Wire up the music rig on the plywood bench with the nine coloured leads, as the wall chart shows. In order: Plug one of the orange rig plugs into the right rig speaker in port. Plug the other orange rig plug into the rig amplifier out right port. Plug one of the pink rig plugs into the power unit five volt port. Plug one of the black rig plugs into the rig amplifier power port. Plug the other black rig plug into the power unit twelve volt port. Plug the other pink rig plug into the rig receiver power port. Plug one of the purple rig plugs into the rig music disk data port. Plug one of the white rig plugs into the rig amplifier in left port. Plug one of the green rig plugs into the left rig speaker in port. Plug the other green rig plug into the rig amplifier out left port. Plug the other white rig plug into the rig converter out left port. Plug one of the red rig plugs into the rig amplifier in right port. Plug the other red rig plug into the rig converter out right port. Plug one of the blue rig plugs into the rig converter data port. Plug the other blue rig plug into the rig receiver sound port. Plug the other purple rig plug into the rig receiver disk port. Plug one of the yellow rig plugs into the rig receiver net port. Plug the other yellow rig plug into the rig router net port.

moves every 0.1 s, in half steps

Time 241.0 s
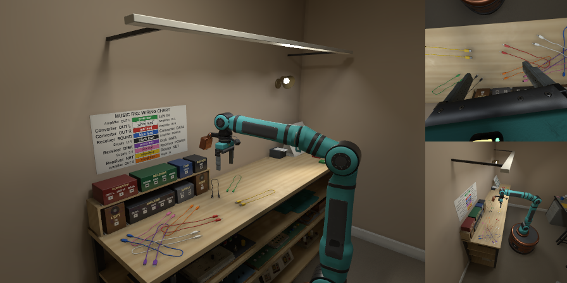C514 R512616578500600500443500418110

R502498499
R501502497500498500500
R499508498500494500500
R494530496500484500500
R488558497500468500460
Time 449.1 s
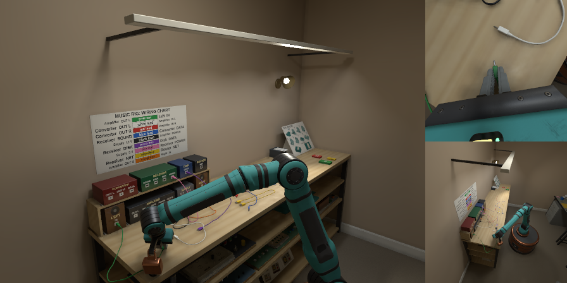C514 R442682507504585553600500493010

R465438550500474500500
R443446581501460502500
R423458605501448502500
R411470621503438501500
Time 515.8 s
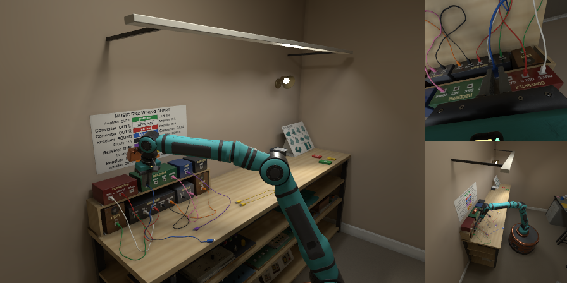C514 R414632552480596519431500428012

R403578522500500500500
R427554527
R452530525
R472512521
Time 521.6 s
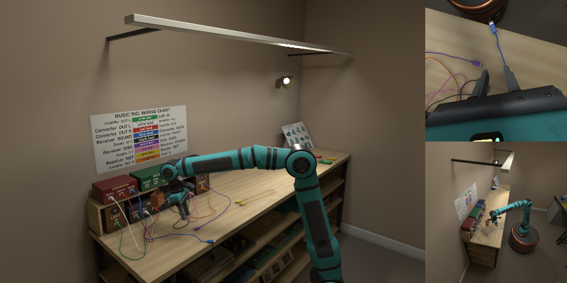C514 R466661530526596493472500404033

R653568445492468460500
R631566455494472466500
R605560466497478473500
R567548480497486484500
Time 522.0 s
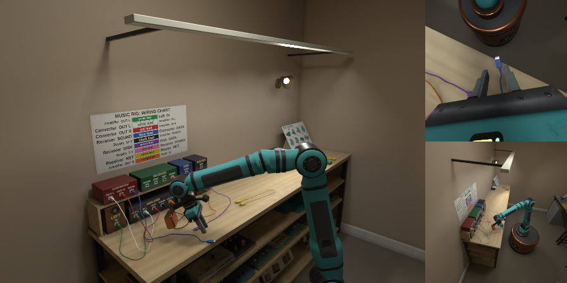C514 R489673521547588496490500400033

R536534489
R515518496500498496500
hold
hold
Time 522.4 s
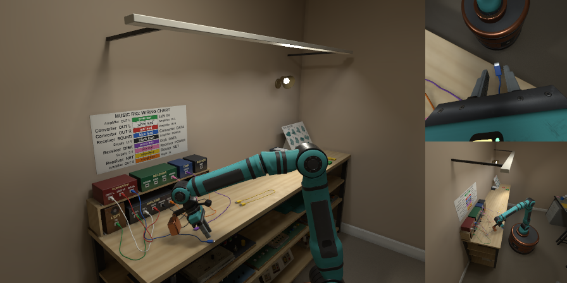C514 R492677520549587496492500400033

hold
R503498501
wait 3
R504502498
R504508498
R504520498
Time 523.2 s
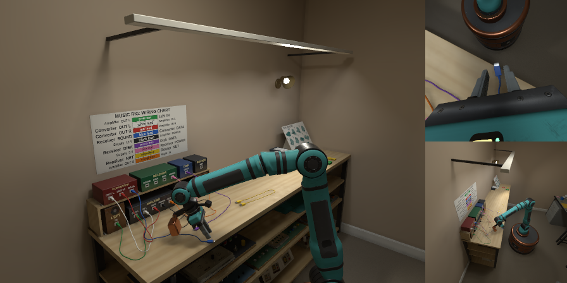C514 R492678520550587496492500400033

R502530499499500498500
R502534499
R502532499
R503522501
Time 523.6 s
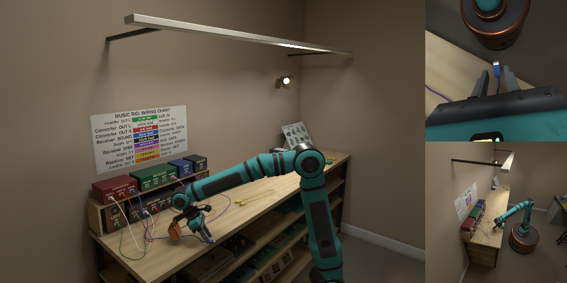C514 R492683520550586496492500400033

R503512501
R503506501
hold
hold
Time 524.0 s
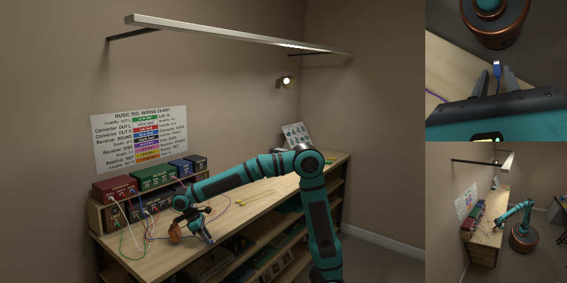C514 R492685520550586496492500400033

R503498501498500501467
hold
hold
R502496499
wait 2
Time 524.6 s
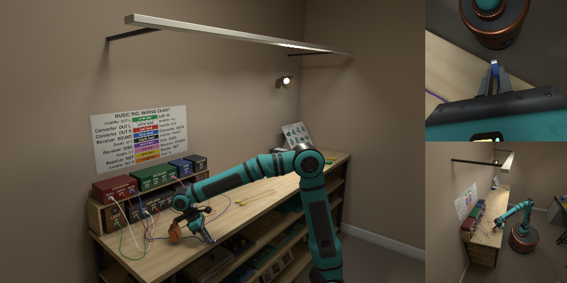C514 R492685520550586495492499400015

hold
R503494501
R503488501
R501472502
R498456505500496500500
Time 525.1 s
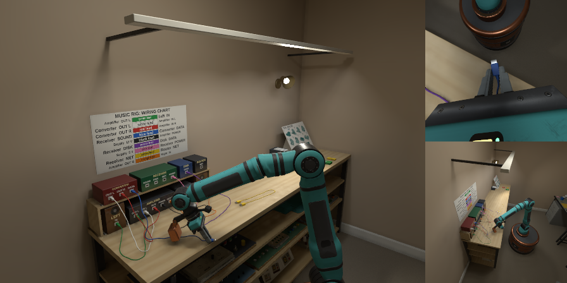C514 R492683520550586495492499400015

R485438515501482502500
R468428527502464504500
R445428543499442513500
R424432557497422523500
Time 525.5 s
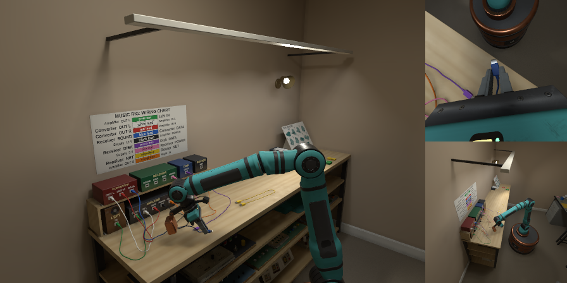C514 R489674523549587502504500400015

R410440565490408533500
R400444567484400538500
R398446568479398533500
R398446568481398526500
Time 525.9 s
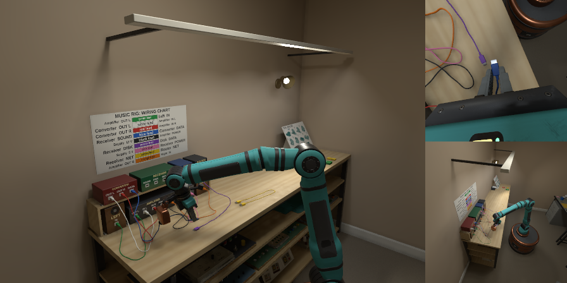C514 R472664534525596516559498419015

R400446567486398517500
R402446566491396510500
R402446566498396505500
R403444568507396501500
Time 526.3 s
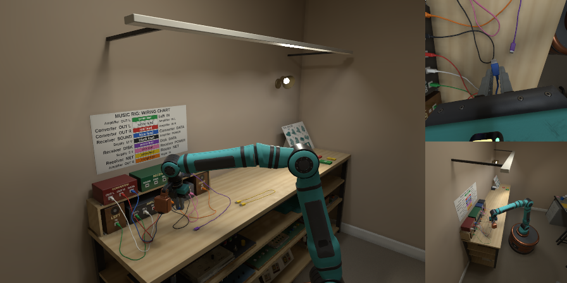C514 R455655545507598518594499466015

R404444570518398501500
R403444572528398503500
R401444573534398507500
R398446572535400511500
